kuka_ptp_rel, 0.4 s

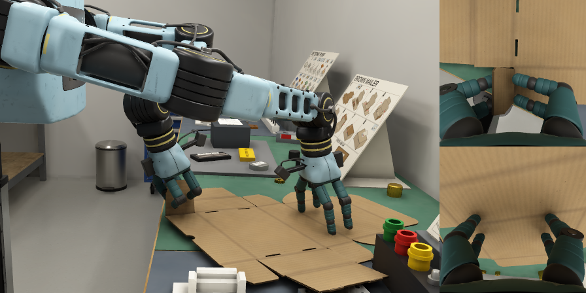R joints 76 9 -90 53 73 -69 -57, 613 -43 20, 21 5 -98, -24 97 0, 103, tips 18 -59 131, 19 60 131, -19 59 131, -19 -59 131. L joints 88 1 -111 112 -115 87 51, 329 -29 30, 32 14 -94, 42 -91 2, 12, tips 19 7 109, 19 -21 109, -19 -16 110, -19 9 109. Torso joints 734. Base. Camera 314 -926 357, 9 97 -22, 100 -8 4

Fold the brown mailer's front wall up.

R: GRIP(87.7)
R: SET_thumb({thumb_x 0.8, thumb_y 0.9, thumb_z 0.5})
L: PTP_REL {A1 -0.03, A2 -0.06, A3 0.01, A4 -0.15, A5 0.11, A6 0.05, A7 -0.07}
L: GRIP(0.0)
L: SET_thumb({thumb_x 0.0, thumb_y -6.3, thumb_z -6.6})
L: SET_index({index_x 0.0, index_y 14.5, index_z -9.4})
L: SET_middle({middle_x 0.0, middle_y 13.5, middle_z -9.4})
L: SET_ring({ring_x 0.0, ring_y -10.4, ring_z -9.6})
